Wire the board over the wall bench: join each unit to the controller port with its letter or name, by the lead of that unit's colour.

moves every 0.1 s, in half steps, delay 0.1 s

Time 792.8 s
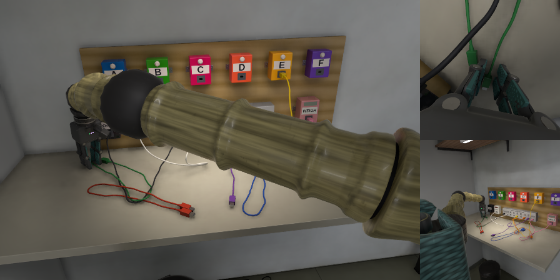C526 R395626472489599509436500423020e467541369

hold
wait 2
R501486497
R500464496
R502438490e497466482
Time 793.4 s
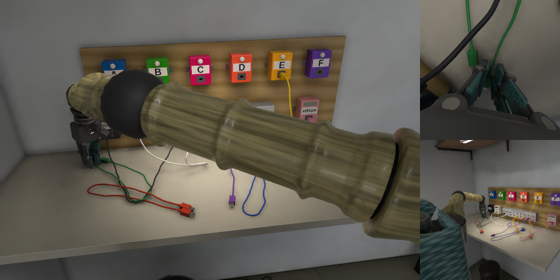C526 R395625472489599509436500423016e467541369

R506420484500502500500e495454474
R511414476499506498500e494444466
R519416468501512497500
R527424462502514499500
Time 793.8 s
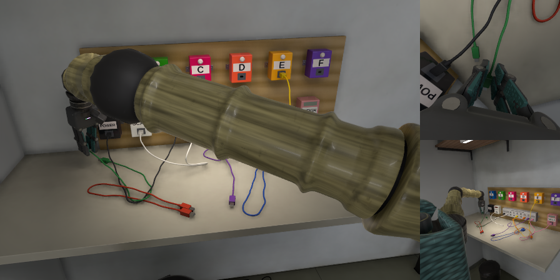C526 R397608469489599510433500425016e466527361

R532426458500516500500
R544436461499518498500e496440441
R562454467499518498500e496448441
R576476474499516498500e500452445
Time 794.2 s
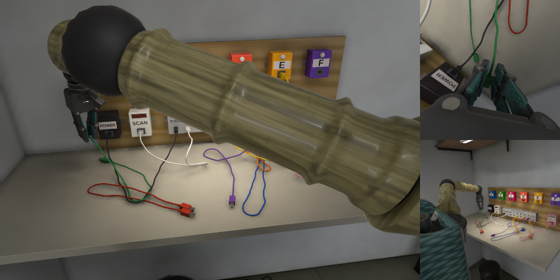C526 R404595461490599511426500433016e465515350

R584488483499514498500e503458457
R588494486499512498500e505464465
R590496485499512498500e506466469
R590496485499514498500e509466470
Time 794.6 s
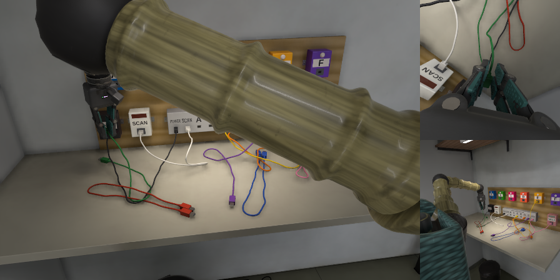C526 R423591457491599512418500442016e466503338

R590496485499514498500e509470475
R588496486499512498500e510470478
R588496486499512498500e509472481
R588496488499514498500e510474483
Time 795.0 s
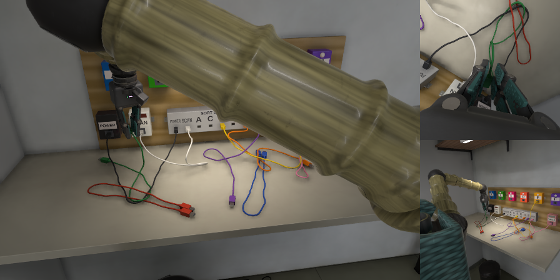C526 R440590455492599513414500449016e468498334

R589496490499514498500e510476489
R588496497500514500500e512478497
R587498506500514500500e511482506
R587502510499514498500e513486514
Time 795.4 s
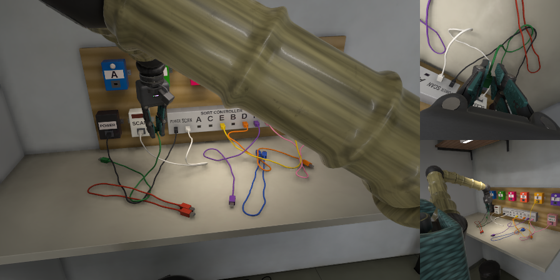C526 R462589453494599513409500460016e471491333

R587502515499514498500e513486520
R589500514499514498500e514488522
R589500514500514500500e515488524
R587500515500514500500e516488526
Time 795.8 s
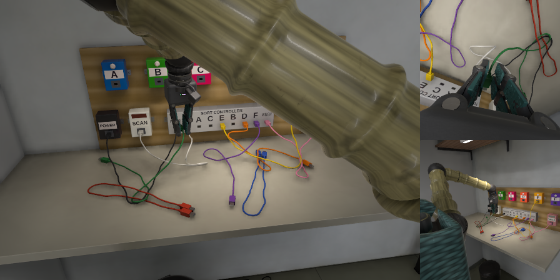C526 R481590457495599513405500469016e475488338

R585500515500514500500e515488529
R587502515501514497500e515490530
R587500515501514497500e518490531
R585500515500512500500e518494536
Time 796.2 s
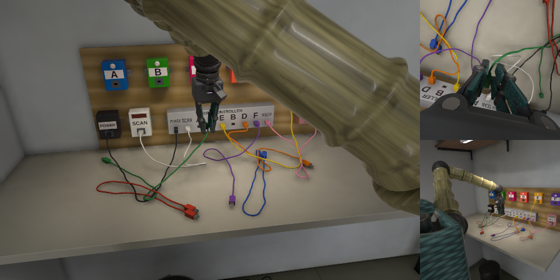C526 R497590460497599514402500478016e478485343

R581500522500512500500
R570512542499510498500
R552526575e524524586
R538542593e524538596
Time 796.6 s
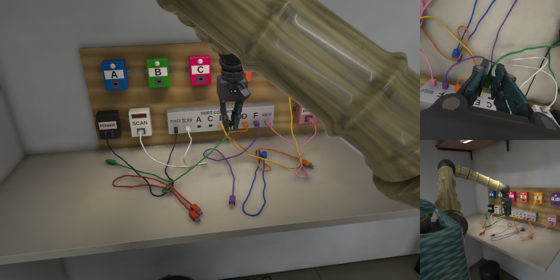C526 R516592468498599514401500487016e483486358

R527552588e524542590
R515550565e517538569
R506542539e508530544
R499526518e504520524
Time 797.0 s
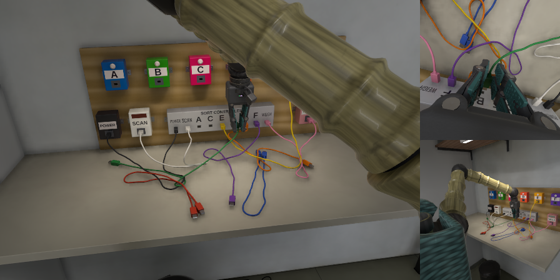C526 R521603485499599513401500487016e487495374

R497508503e501512513
R497496497
R498494496
hold
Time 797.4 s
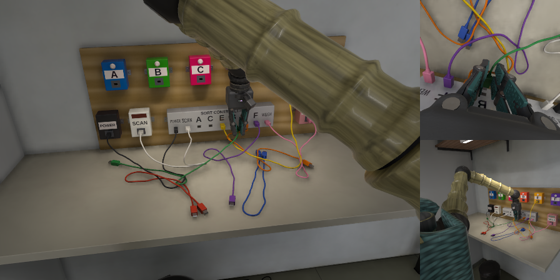C526 R520606488499599514401500487016e487495374

hold
hold
hold
hold
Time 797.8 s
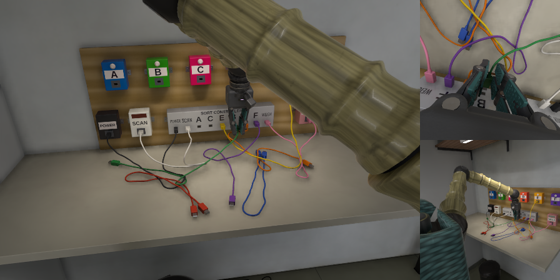C526 R520605487499599514401500487016e487496375

hold
hold
R499492494
hold
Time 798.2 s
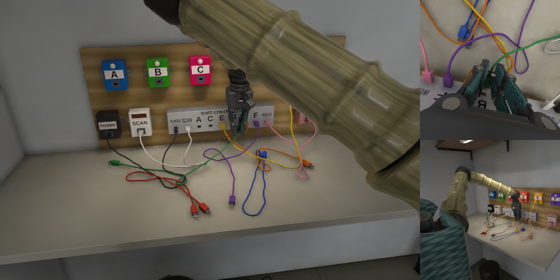C526 R520606488499599514401500487016e487496376

hold
hold
hold
hold
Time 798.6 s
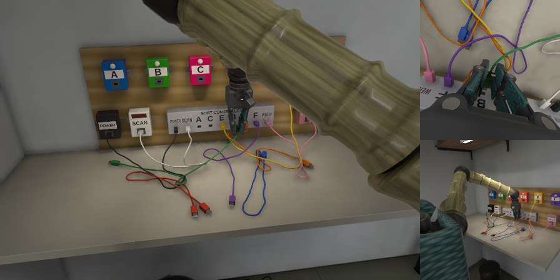C526 R520605487499599514401500487016e487496376

hold
hold
hold
hold
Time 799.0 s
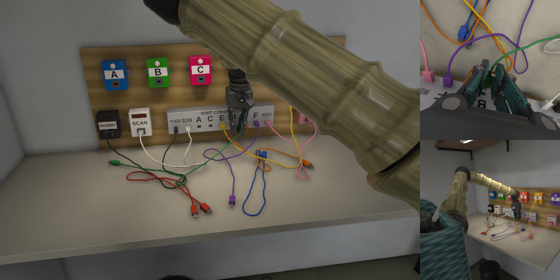C526 R520606488499599514401500487016e487496376

hold
hold
hold
R501498502
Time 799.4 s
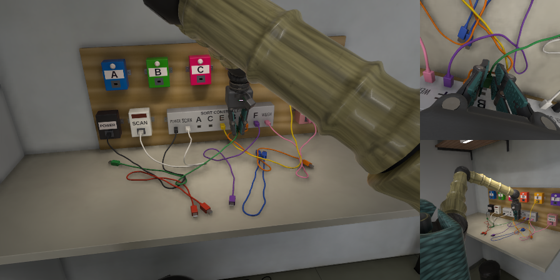C526 R520606488499599514401500487016e487496376

R501500506503500501500
R501502508
R502502510
R500500511
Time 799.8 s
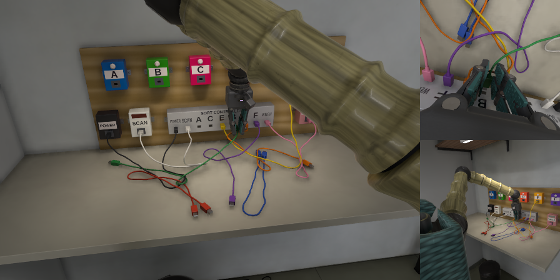C526 R520606489498599515401500487016e488496377

R500500509
R500500509
R500498509
R500498509
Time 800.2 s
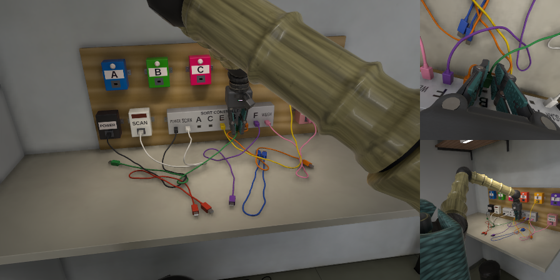C526 R520607491498599515401500487016e488497379

R500498511
R500498515
R500498520504500500500
R500500524
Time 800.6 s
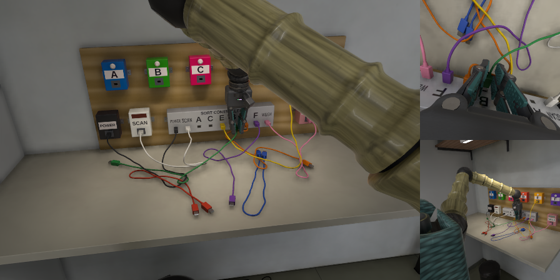C526 R520606492498599513401500488016e489498380

R501502502504500500500
hold
hold
hold
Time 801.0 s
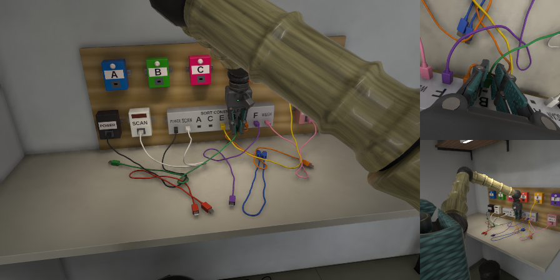C526 R520607492498599514401500488016e489497380

hold
hold
R501496502504500500500
R502496499
hold
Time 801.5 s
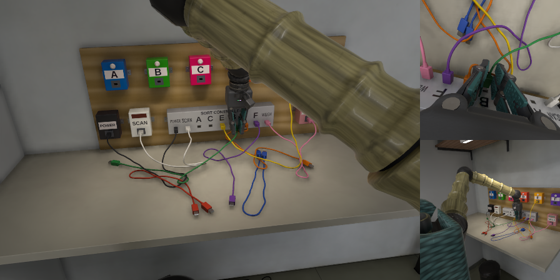C526 R520607492498599515401500488016e489497379

hold
hold
hold
R502498499499498498500
R502496499
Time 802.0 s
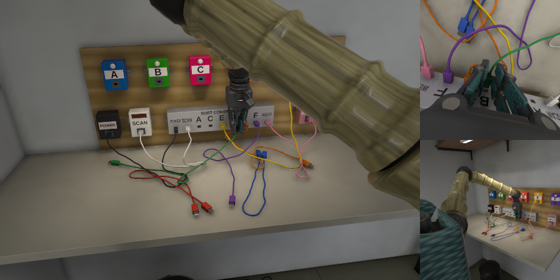C526 R520606491498599516401500488016e489497379

hold
R501498497500500500500
hold
hold
R501498502
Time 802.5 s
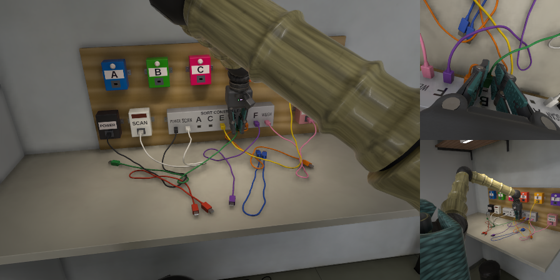C526 R520606491498599515401500487016e489497379

R498498505
hold
hold
hold
R498496505
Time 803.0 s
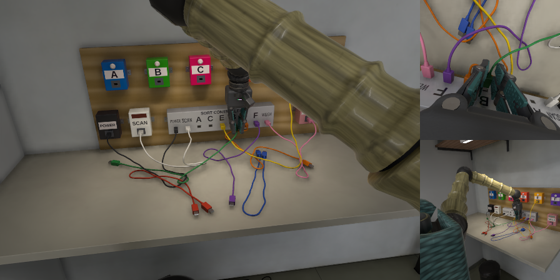C526 R520606492499599514401500487016e489497379

hold
R500494504
R500494504
R498494505
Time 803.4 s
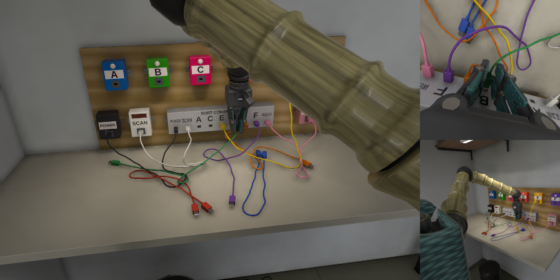C526 R520606492499599514401500487016e489497379

hold
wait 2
R500500504
R500502504
hold
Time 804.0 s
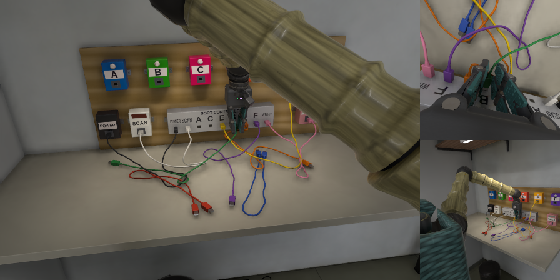C526 R520606492498599514401500487016e489497379

R500504504
R500506504
R500506504
hold
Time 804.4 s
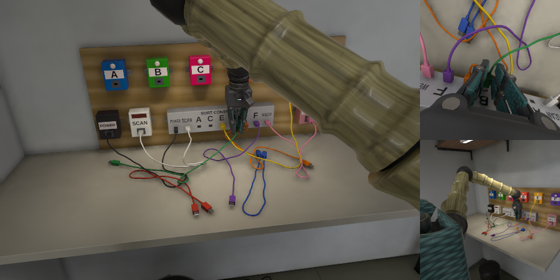C526 R520606492498599514401500487016e489497379

hold
R500502504
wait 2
R500500504
R502498506
R502496506
R502496506e498504501
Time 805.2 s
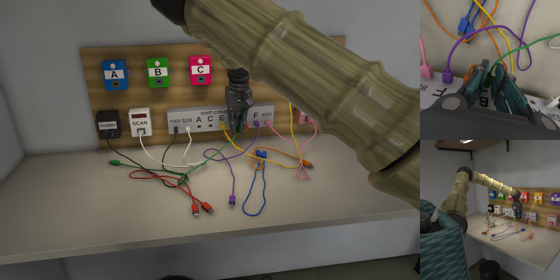C526 R520607492498599514401500487016e489497380

R502496506e496506500
hold
hold
hold
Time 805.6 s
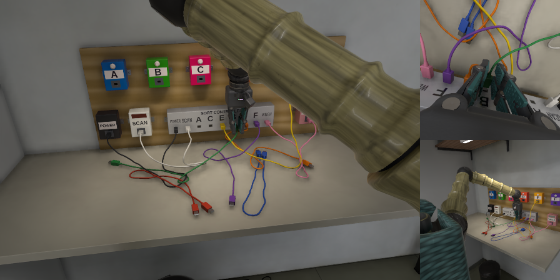C526 R520606492498599514401500487016e489498380

R500496504
R498496505
R495498504
R493498505
hold
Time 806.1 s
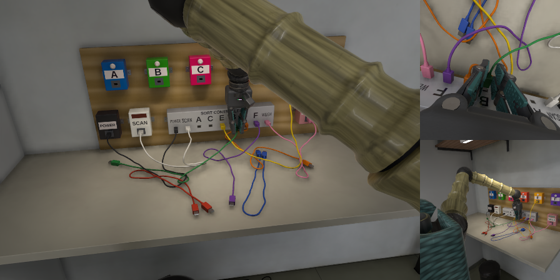C526 R520606492499599514401500487016e489498379

R495498504
hold
hold
hold
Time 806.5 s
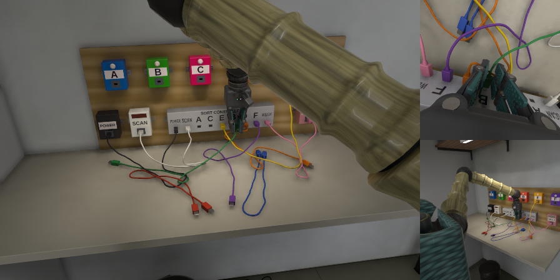C526 R519606492498599515401500487016e489498379

hold
R499500503
R501500506
R500500511
R499502513
R498502516
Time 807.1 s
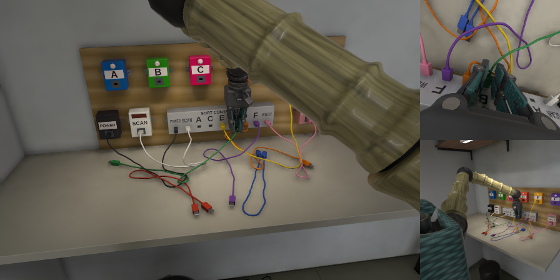C526 R519606493498599514401500487016e489498380

R498502516
R498502520
R497502523
R496502526
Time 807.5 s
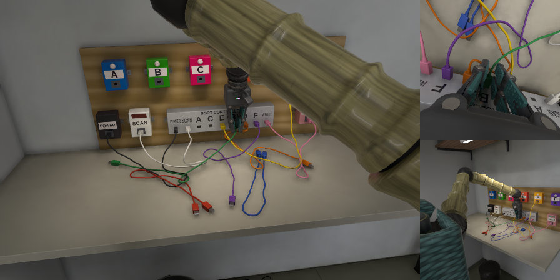C526 R519606494498599513401500487016e490499381

R497502523
R499502503503500501500
R501504502
R501504502504500500500
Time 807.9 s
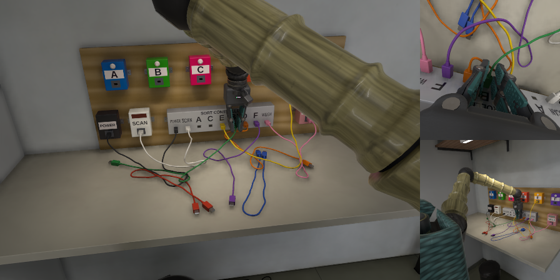C526 R519606494499599512401500487016e490499382

hold
hold
hold
R501502502502500499500
R500502500
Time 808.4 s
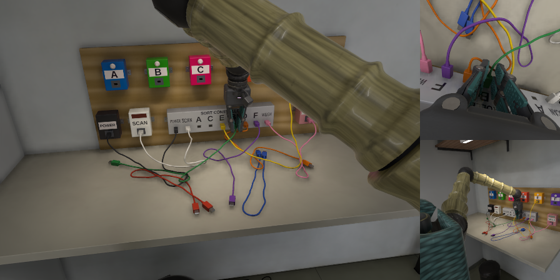C526 R519606494498599514401500487016e490498381

hold
hold
R500500500500500500500
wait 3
R500500500500500500518
hold
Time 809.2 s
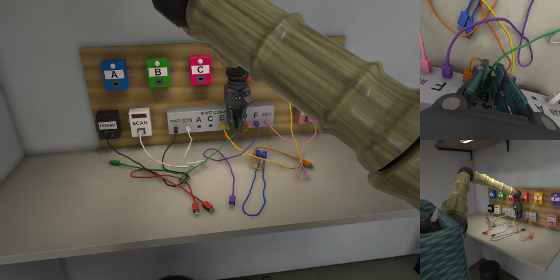C526 R519606494498599514401500487016e490498381

hold
hold
R500490496
R502472488502500499500
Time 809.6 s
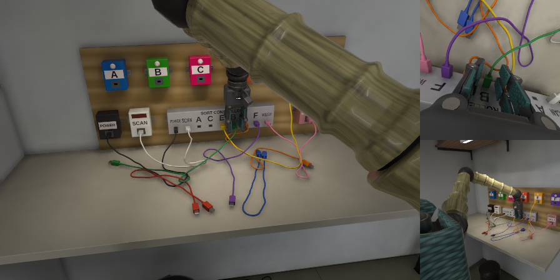C526 R519606495498599514401500487034e490498381

R503456481
R502444475e497470468
R502438469500494500500e500464465
R501440458500480500500e508452462
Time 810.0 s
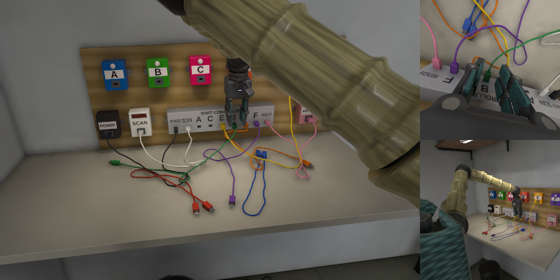C526 R519597491498599515401501486034e490493376

R501452447500462500500e518440462
R500474439500442500500e531432465
R496492436500430500500e544428470
R496500436499426498500e551430476
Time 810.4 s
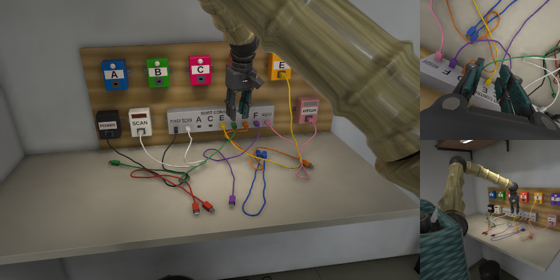C526 R519589479493599514411501454034e494480368

R497498434499424498500e556432478
R497496432499424498500e559436481
R497498432499424498500e560442483
R495500433499424498500e561446485
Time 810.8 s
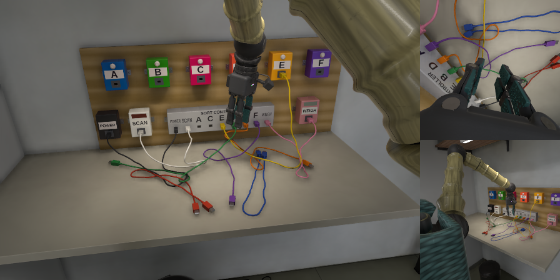C526 R519589463488599508456501410034e509462362

R496500434497424499500e560450487
R496498434498424501500e561454489
R496500434500424500500e559460490
R492502436499424498500e554466490
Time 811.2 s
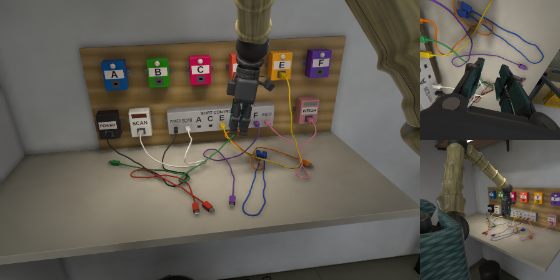C526 R518589449486599500512501401034e522452359

R485504439499424498500e548472495
R481506445499426498500e542478497
R478508449499426498500e538482501
R473510448498424501500e530488504
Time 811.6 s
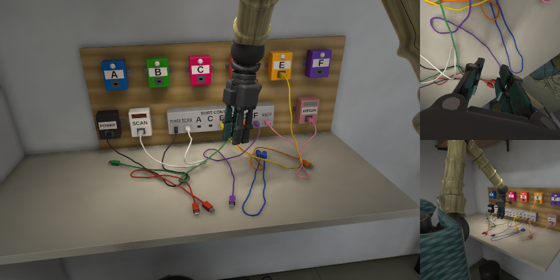C526 R514590438489599493558501419034e530447358

R468512451498424501500e525492507
R463516455499426498500e519498509
R458518459500426500500e512500512
R455518461500426500500
